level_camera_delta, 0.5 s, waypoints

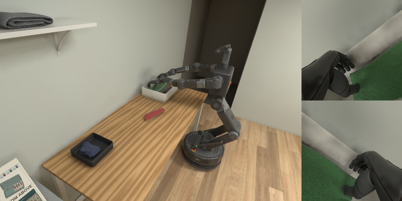R 179 962 2201, -26 96 15, -83 -30 47, 47, tips 15 14 124, 21 76 125, 4 76 125, -12 76 122, -27 79 110. L 57 964 1979, -25 96 14, 84 29 -47, 42, tips 15 -18 124, 21 -75 126, 4 -75 125, -12 -75 122, -28 -77 109. Base. Camera 1052, 2 50 86, 100 -5 0

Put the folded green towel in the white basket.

R506462498500500500501t500501499i500503500m500502500r500502500l500502500 L504461496501500501505t500502500i500498500m500497500r500499500l500496500
